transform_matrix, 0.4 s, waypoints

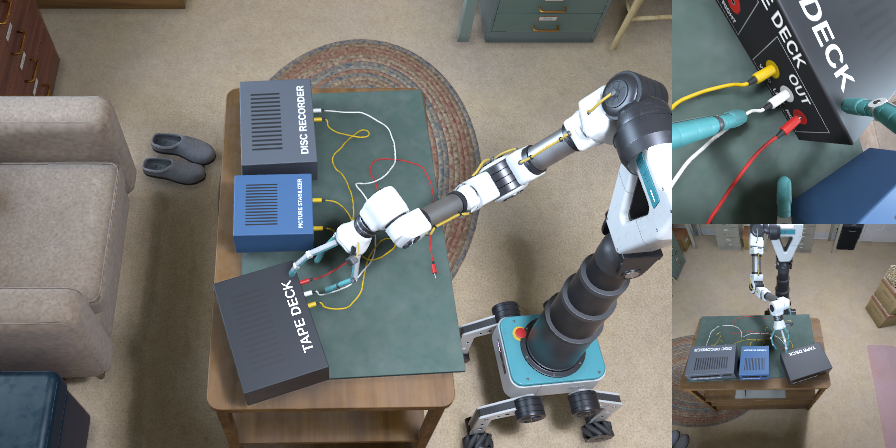R 719 -77 76, 56 12 -82, 59 -76 29, 99, tips 0 -49 200, 61 35 199, -42 25 199. Base. Camera 795 769 1785, -7 -50 -86, -99 10 2
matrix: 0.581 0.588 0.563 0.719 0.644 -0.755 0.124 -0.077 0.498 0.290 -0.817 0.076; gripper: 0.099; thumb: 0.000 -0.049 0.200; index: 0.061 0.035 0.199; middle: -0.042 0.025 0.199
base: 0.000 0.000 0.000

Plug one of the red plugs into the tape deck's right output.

matrix: 0.582 0.588 0.562 0.719 0.643 -0.755 0.125 -0.078 0.498 0.289 -0.818 0.074; gripper: 0.074; thumb: 0.000 -0.029 0.200; index: 0.060 0.035 0.200; middle: -0.026 0.015 0.199
